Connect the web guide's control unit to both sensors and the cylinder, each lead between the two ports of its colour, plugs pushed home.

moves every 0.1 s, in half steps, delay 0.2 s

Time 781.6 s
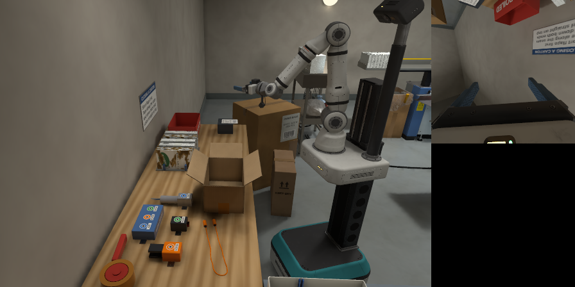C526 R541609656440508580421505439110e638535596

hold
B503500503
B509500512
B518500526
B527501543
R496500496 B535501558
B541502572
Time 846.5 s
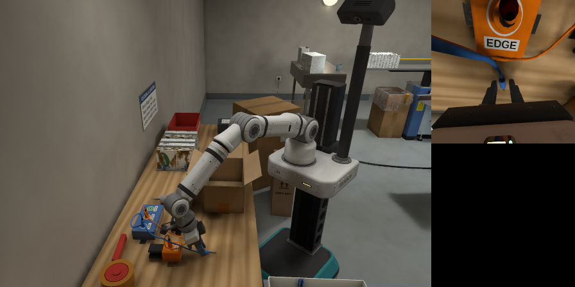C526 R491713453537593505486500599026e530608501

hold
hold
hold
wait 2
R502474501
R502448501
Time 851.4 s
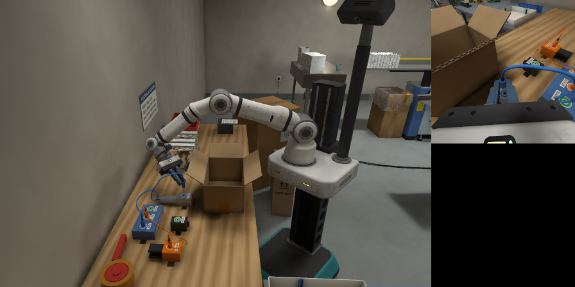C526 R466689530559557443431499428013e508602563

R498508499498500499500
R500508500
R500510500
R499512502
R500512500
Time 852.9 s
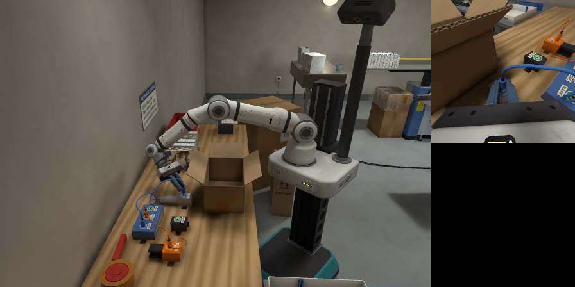C526 R465697530560555442431499428013e506610563

R500520500
R500522500
R499526497
R499530497
R499532497
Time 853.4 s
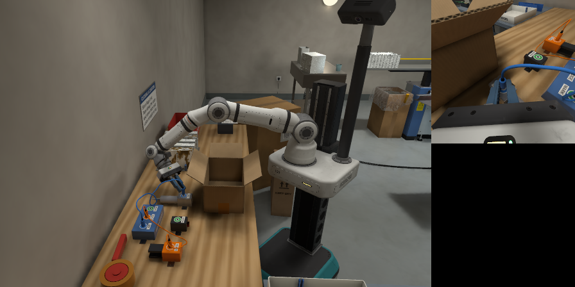C526 R465698530560554441431499428013e506612563

R498530499
R498528499
R498530499
R498534499
R498540499
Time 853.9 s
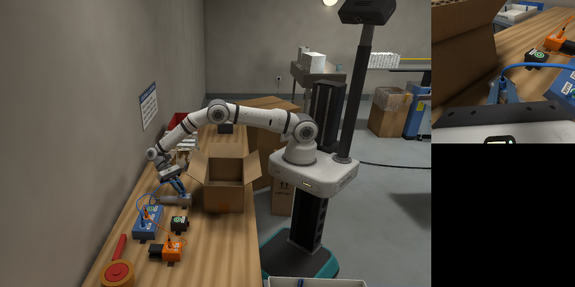C526 R465701530561554441431499428013e505615563

R496504500500500500500
hold
hold
hold
hold
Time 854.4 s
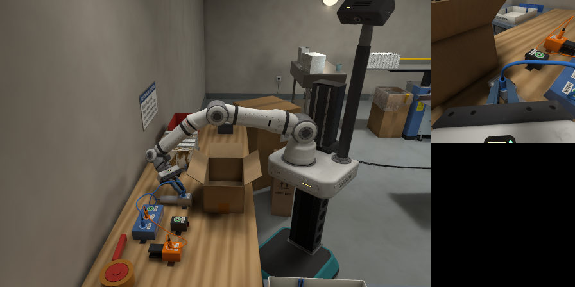C526 R465701530562552441431500427013e505616564

hold
R496498500
R496496500
R496494500
R496492500
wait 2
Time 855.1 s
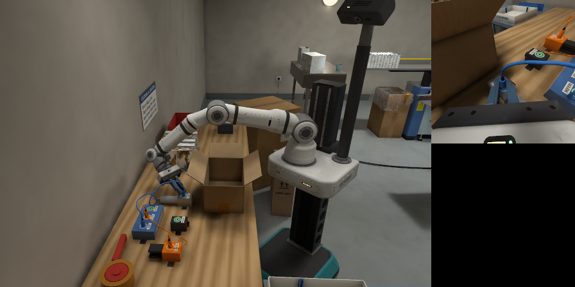C526 R465701530562553441431500427013e505615563

R496494500
R496498500499500502512
hold
hold
hold
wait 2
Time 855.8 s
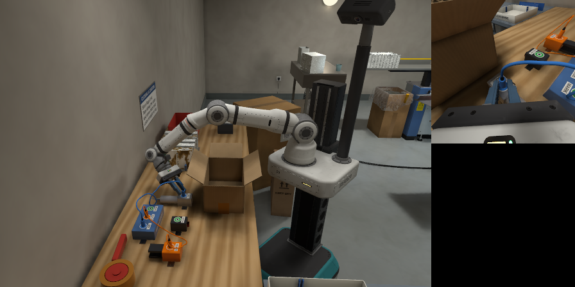C526 R465701530561553442431500427022e505615563

R498496503500502500510
R487482513
R474466526500500500500
R467454533
R467446533
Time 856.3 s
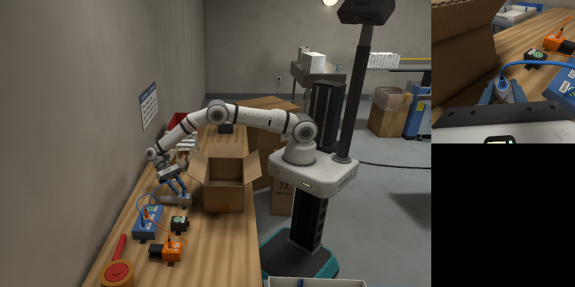C526 R464699531561553441431499428035e505615564

R469430530
R472416529
R475412531501506498500
R480418535506514494500
R491432544512528489500
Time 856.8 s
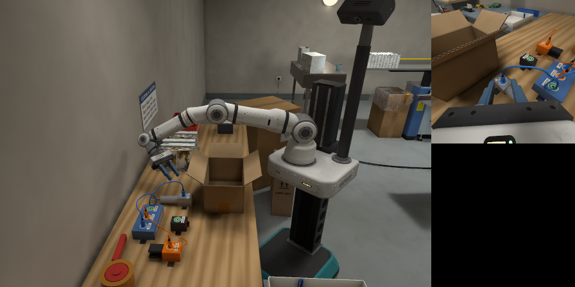C526 R455683539561553441431499428035e505615568

R500446552519544486500
R509456556521552482500
R513460554522554481500
R517470551522554481500
R520474551522554481500
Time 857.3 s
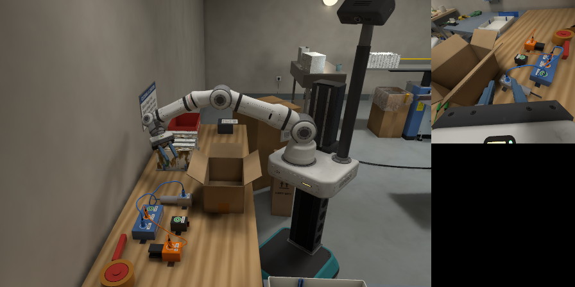C526 R453667551547556432414515452035e511599577

R521480552521554478500
R524486551521554478500
R526492552521552478500
R529494554520552477500
R531500556519552474500
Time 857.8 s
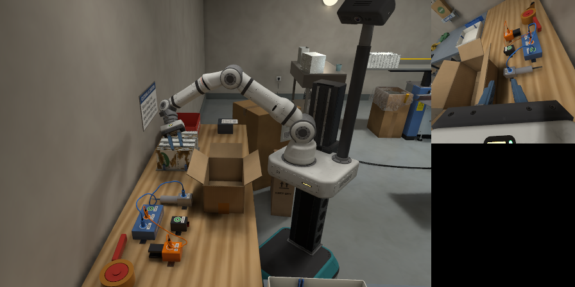C526 R458661564523563426407537503035e524578585

R532508557519550474500
R534514558518550471500
R536518559518550469500
R538524560516548468500
R539530561516546465500
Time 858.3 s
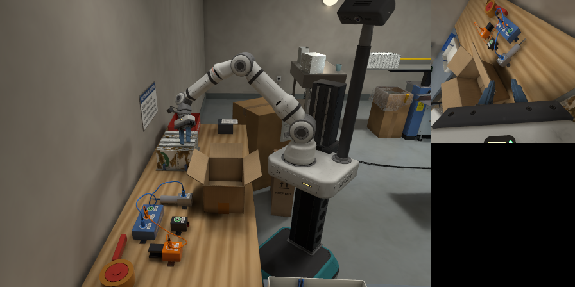C526 R467661579505573432431552550035e536566590

R542534560515546462500
R546540558513546461500
R548544555512544460500
R548546550509542456500
R551548542509540453500
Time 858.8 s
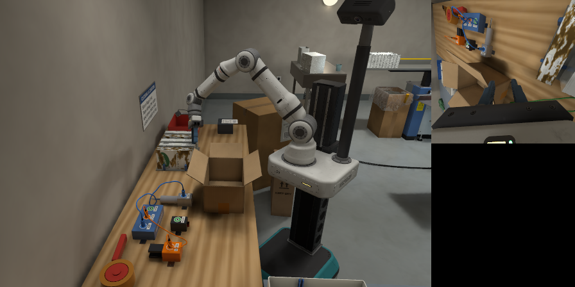C526 R478669594502581441478558578035e541563595

R555550536507538452500
R560550525505536451500
R562548514504534450500
R565546502502534449500
R565546495500532448500
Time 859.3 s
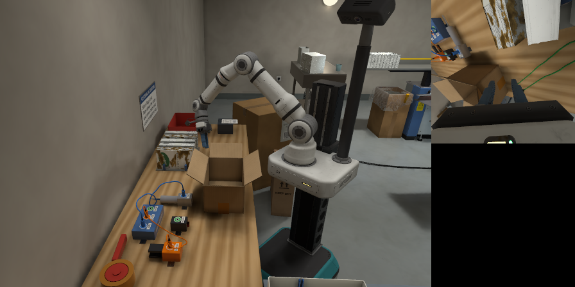C526 R492682605516581444530550581035e539569602

R564548489501530446500
R559548486501530446500
R552546481500528448500
R542544482500526452500
R531536485499520461500
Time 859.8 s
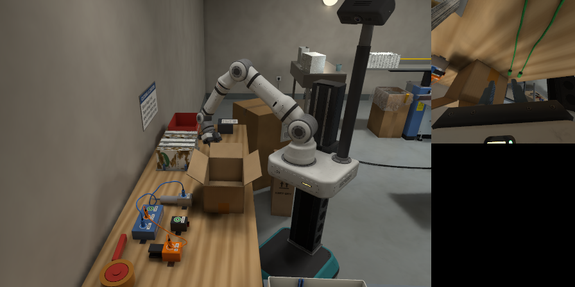C526 R509694603535570437571524567035e534578609

R522524488501516472500
R513512494500508486500
hold
R500500500500500500500
hold
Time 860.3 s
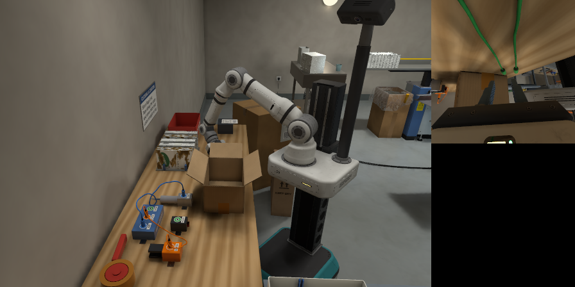C526 R516702600544557431584500554035e530588613

hold
hold
R513502480500500500491
R527506458500498500500
R534514448
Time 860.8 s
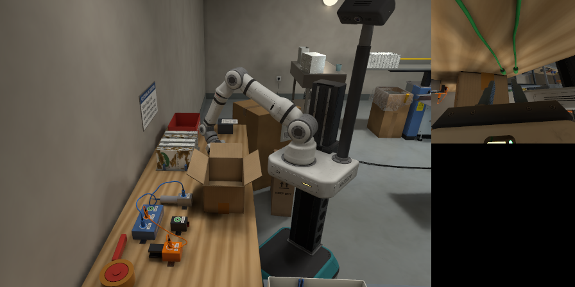C526 R516702600544557431584500554035e530588613

R530522453
R523530467
R514536478
R507536485
R507532490
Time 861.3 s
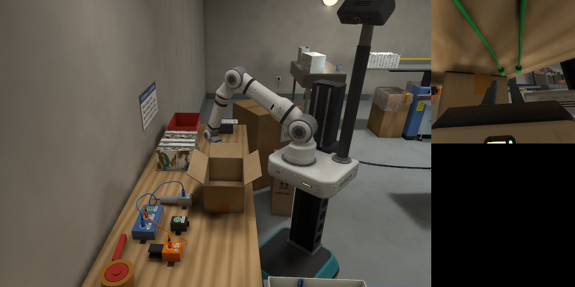C526 R524707589545557431584500554026e529587610

R503518495
hold
R499500502
R501500503500500500474
R502500501
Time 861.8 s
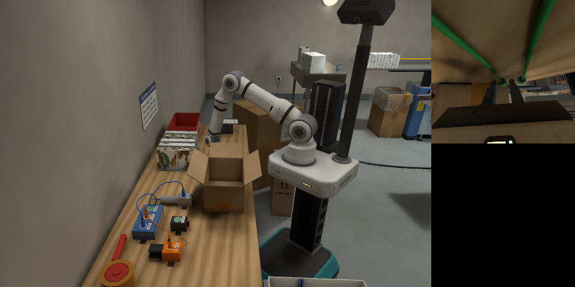C526 R525713586545557431584500554026e526591610

hold
hold
hold
hold
hold
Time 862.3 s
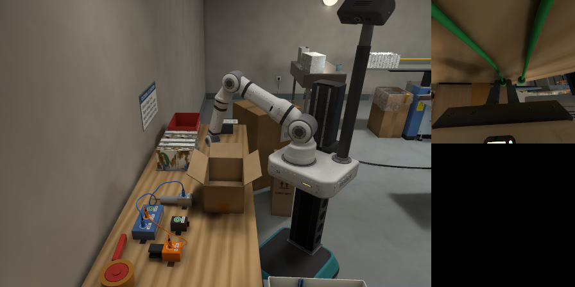C526 R525713587545557431584500554013e526591610

hold
R490482515
R480464530
R474452540
R474448540502500501500
R473440542506498506500
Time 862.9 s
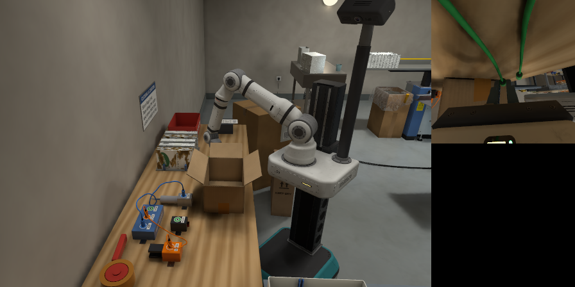C526 R522708591545557431584500554013e528590611

R476428541511496509500
R480412539513494513500
R484400535515492514500
R489394528516492513500
R493392522516494513500
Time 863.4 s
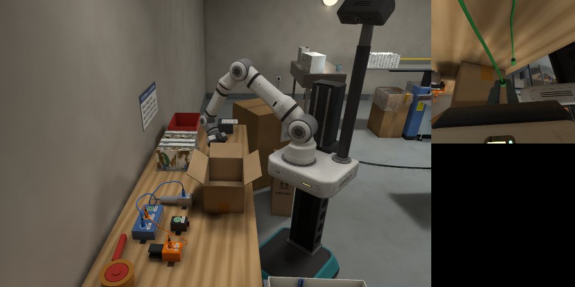C526 R516690602542566437582502557013e535577608

R495390516514494511500
R497388512513494513500
R498390511515494514500
R499390509516494513500
R498388506516494513500
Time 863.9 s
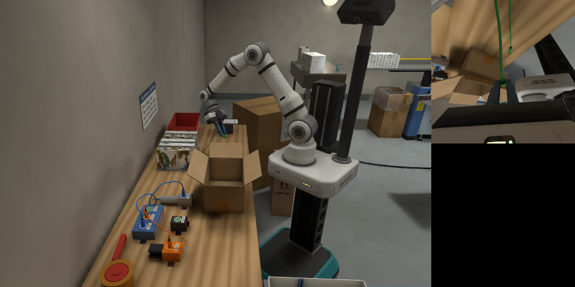C526 R514661607536579450578504562013e551557598

R498388506515492514500
R498390506515494514500
R498390506515494514500
R498388506516494513500
R498388506517494514500
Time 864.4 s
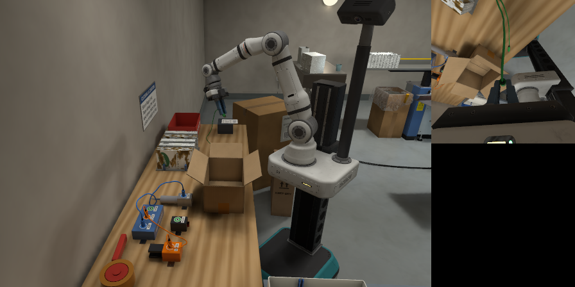C526 R513632609528589464574504567013e569544585

R497388508516494515500
R497388508515494514500
R498388506515494514500
R500388504516494513500
R499388502516494513500
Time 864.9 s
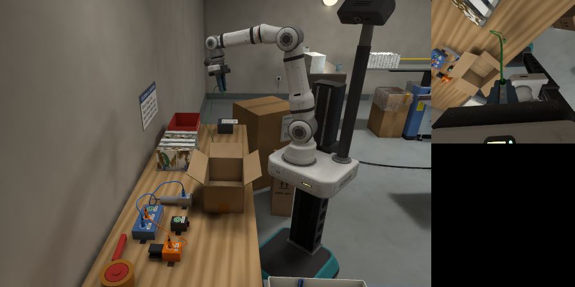C526 R513602611517596478570503571013e582538576

R497388498515494514500
R498390489515494514500
R499390480515494514500
R498394466515492514500
R495400452513492513500
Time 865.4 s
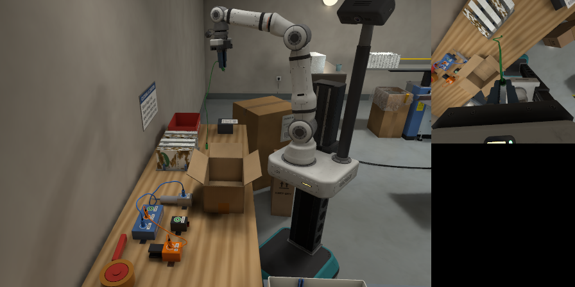C526 R512572610506600493566502575013e589536571

R496412436514492511500
R495426423512492510500
R495440409508492510500
R493454400505492510500
R492468395506490509500
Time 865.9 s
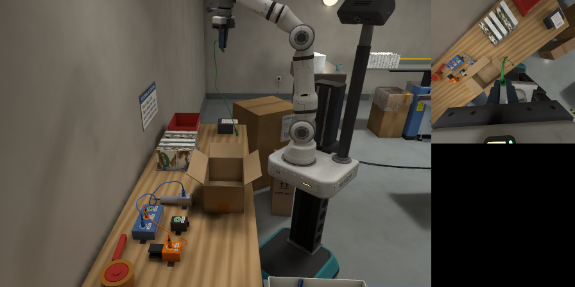C526 R511549594495600506560499580013e592535567

R492478390506490509500
R492486388503490509500
R492492388502490508500
R493498389502490508500
R493502386501490510500
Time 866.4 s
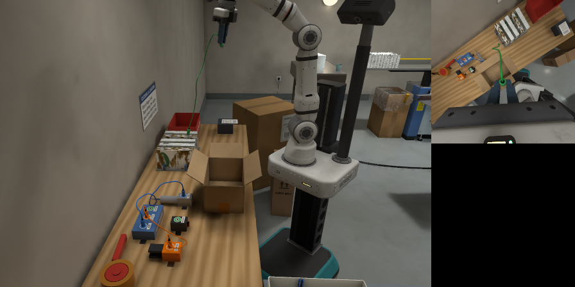C526 R509542566486598511553499585013e596535563

R495502385500490512500
R495502385497490512500
R494504387497490512500
R494504384497488512500
R494502384497488515500
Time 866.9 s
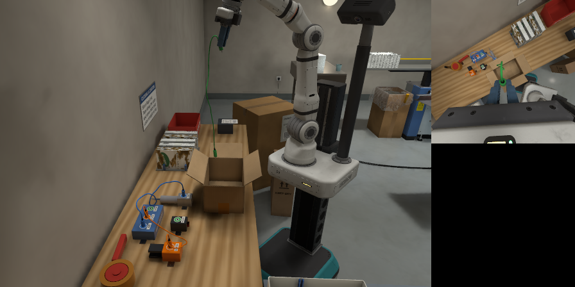C526 R508542536475596510545503589013e596535560

R494502384496490517500
R494502384495490516500
R492500383494490513500
R490498382494490513500
R490498382495490516500
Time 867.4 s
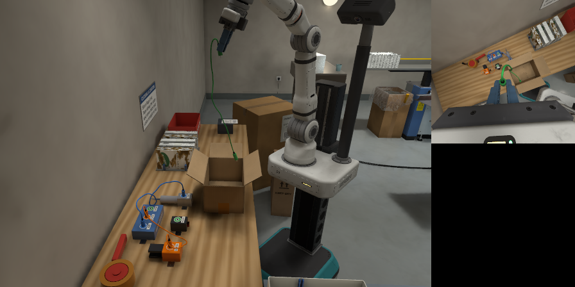C526 R506542505461592505536510593013e592536554

R492498383494490517500
R494496384492492516500
R494496384493492515500
R494498384493492515500
R495502382492492516500
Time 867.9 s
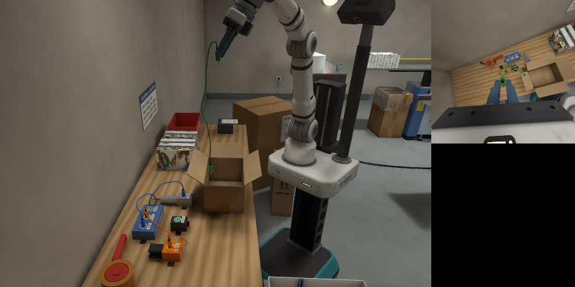C526 R504541475449586497527519594013e585539540

R495506385492492516500
R497514386493494515500
R496522388494496513500
R496536392492496512500
R496550400495498511500
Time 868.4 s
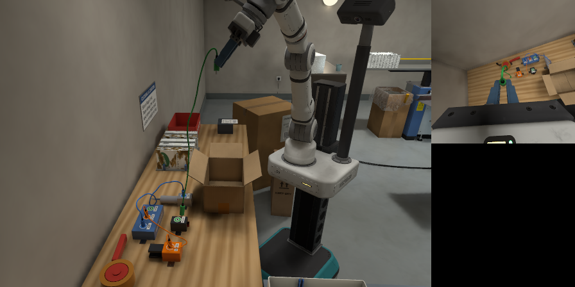C526 R503543444439578489518528595013e579548521

R499566413
R499580423501502503500
R496594440504504500500
R498600456506506499500
R500602471507508497500
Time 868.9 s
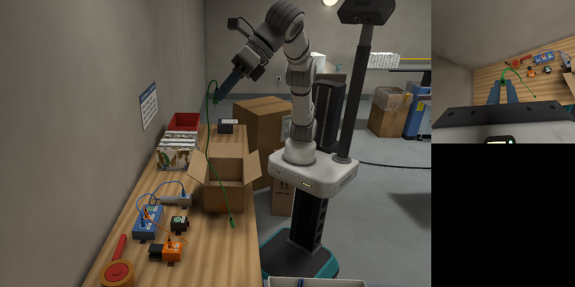C526 R503560420434574487516530594013e576558505

R499596483506508494500
R498580492506506494500
R499558497505506496500
R500530500
hold
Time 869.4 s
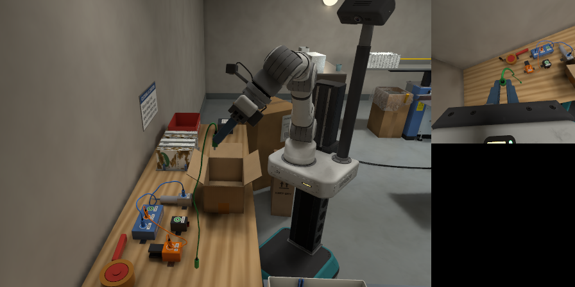C526 R502584415436577496522524594013e576561500

R501498503
hold
hold
hold
R500526500503502499500
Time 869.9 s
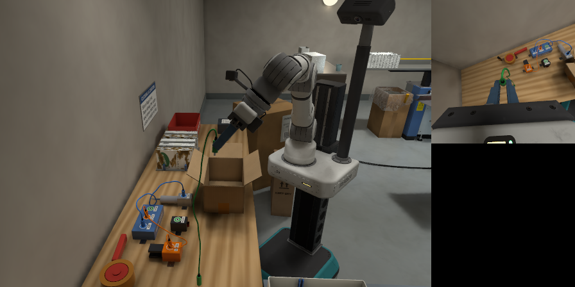C526 R502587415436577497524523594013e576562500

R499558502504506498500
R497588508505508496500
R495600516506510494500
R491604525509512494500
R484606532509512494500
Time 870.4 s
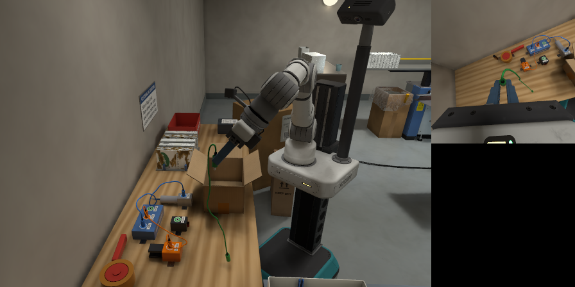C526 R502600416438578502528520594013e576562500

R477602543506512494500
R471594555506514494500
R467582567506514494500
R460576574506514494500
R455568581505514496500
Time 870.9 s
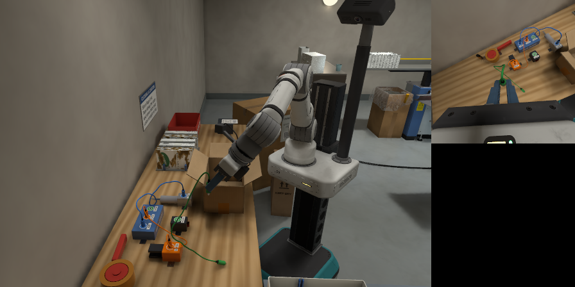C526 R496626427443581514540512591013e573563501

R453560584507514497500
R452554586507514497500
R451552587505514496500
R450550589504514498500
R451550587504512498500
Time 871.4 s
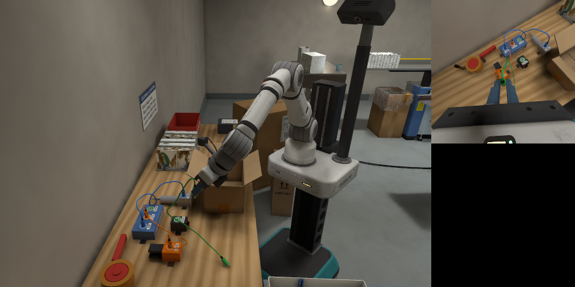C526 R484643448448582525551506586013e565562505

R452552586504512498500
R453554588504514498500
R454558587503514499500
R456560583503512499500
R461566575502512497500
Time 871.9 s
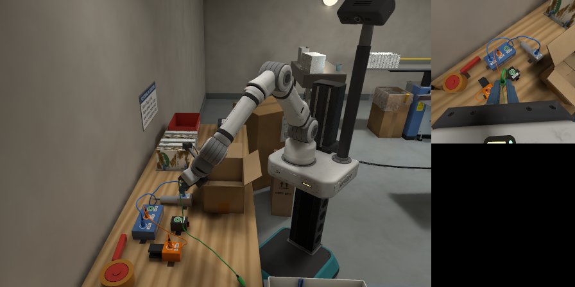C526 R472657472453582534561502579013e556563511

R468572565502512497500
R480576542501510498500
R490578520502506501500
R497578505
R499578502500500500500
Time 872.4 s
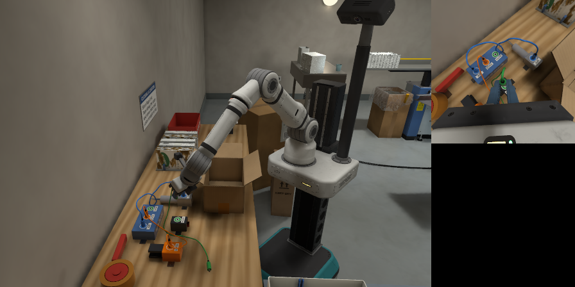C526 R464676488459582539569500573013e546570513

R500564500
R500548500
R501526498
hold
hold
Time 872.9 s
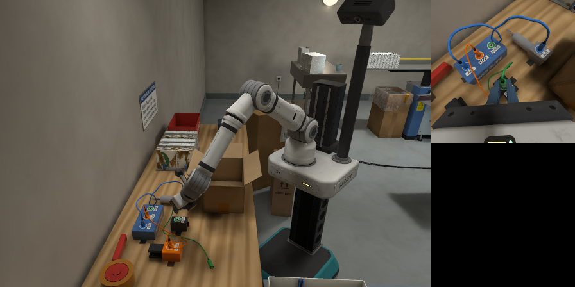C526 R463693488459582540569500572013e540580509

hold
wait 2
R502504501
R502508501
R502510501
R500510500
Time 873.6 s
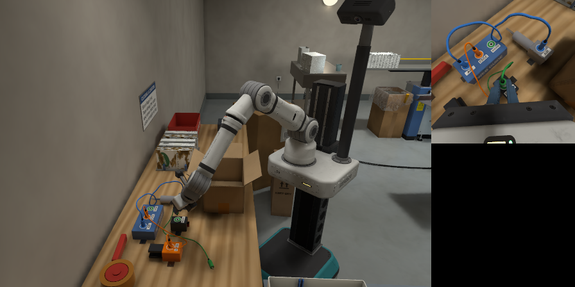C526 R463693488459582540569500572013e539580508

R500510500
R500510500
R502510501
R502512501
R500512500
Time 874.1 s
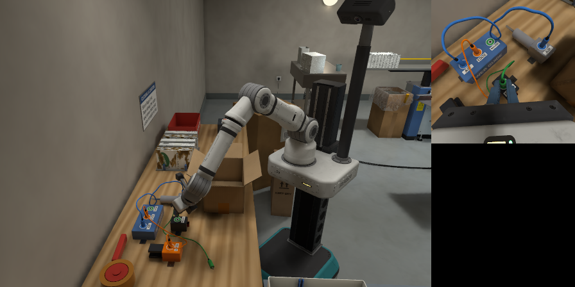C526 R464696488459582540569500572013e539582508

R500512500
R500512500
R500512500
R502512501
R502516501
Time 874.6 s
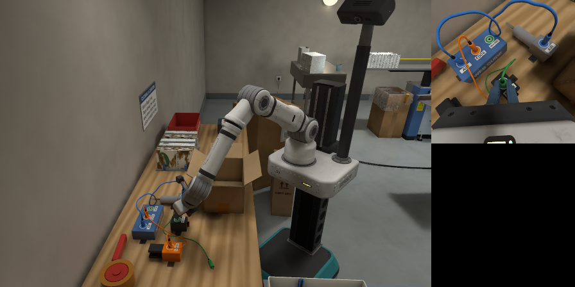C526 R464699488458582540569500572013e538584507

R502518501
R502522501
R499526502
R499528502
R498502499500500500500
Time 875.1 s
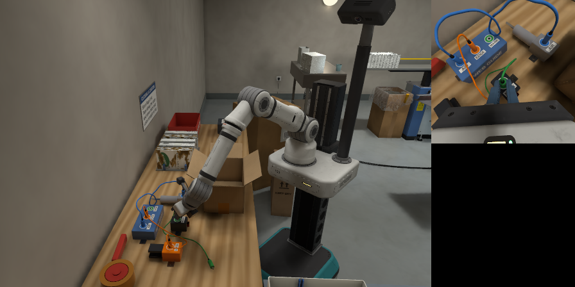C526 R464701488457581540569500572013e538585506

R500502500498500499500
hold
hold
hold
hold
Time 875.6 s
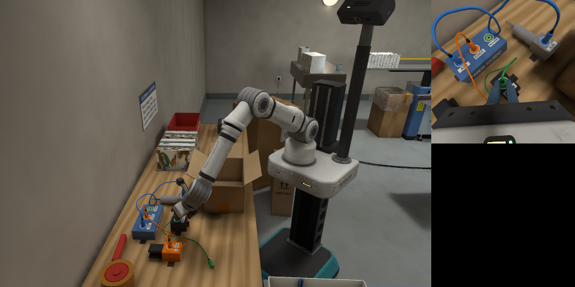C526 R464701488458581540569500572013e537585506

R502500501499500497500
R502498501
R502496501
hold
R502494501
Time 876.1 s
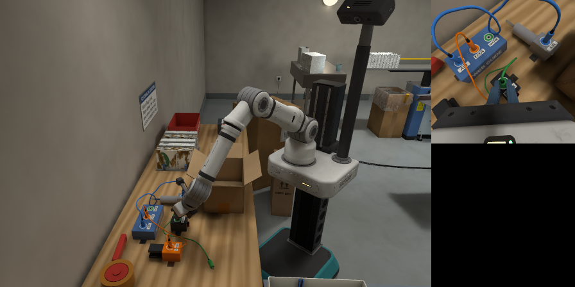C526 R464701488459582540569500572013e537585506

hold
hold
R502498501
R502500501500500500512
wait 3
R501496498500500500510
R505476496
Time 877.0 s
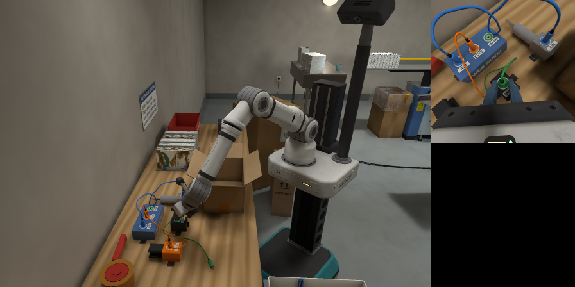C526 R464701488459582539569500572025e537585507

R510452492
R511436490
R511432490
R511424490497500501500
R512418489491502499500
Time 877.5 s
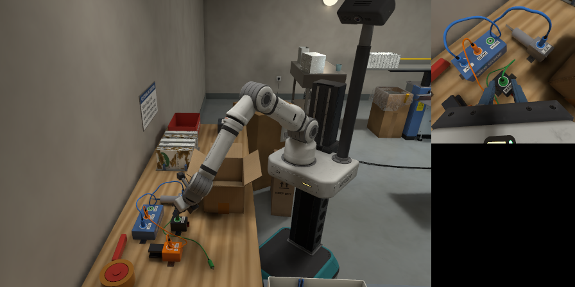C526 R465693487459582539569500572035e540580508

R514424483473502494500
R516438475454500490500
R523448465444502488500
R533454457442504486500
R540468449443506485500
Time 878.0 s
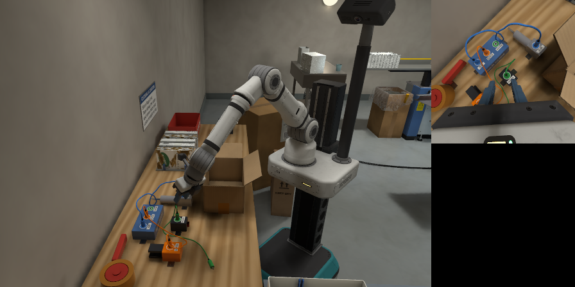C526 R469674482462589524570511571035e548565516

R544484447445506481500
R545498448452508479500
R546510451460510474500
R546524454463508469500
R547536457466508464500
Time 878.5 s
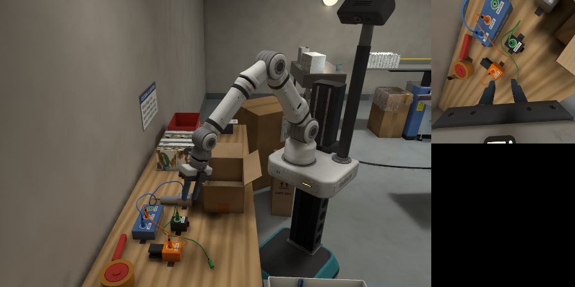C526 R479667470476595480577532556035e554556526

R542548461466506457500
R535556463465506451500
R521562471463504450500
R511566476464504453500
R505568477472502463500
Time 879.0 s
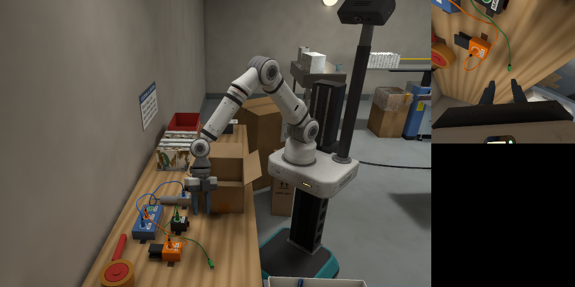C526 R490677459505587452590518541035e545563525

R505566477480502475500
R509558479489500488500
R508548484496500495500
R507528490
hold
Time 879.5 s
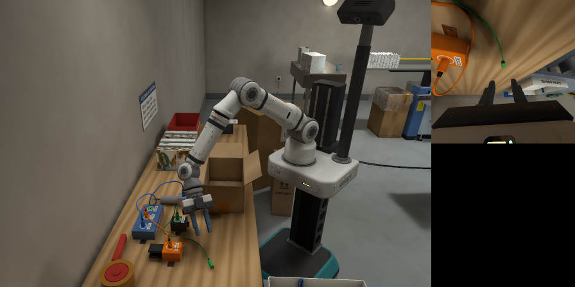C526 R492694453526570434593500537035e530581521

hold
R499498502
hold
hold
hold
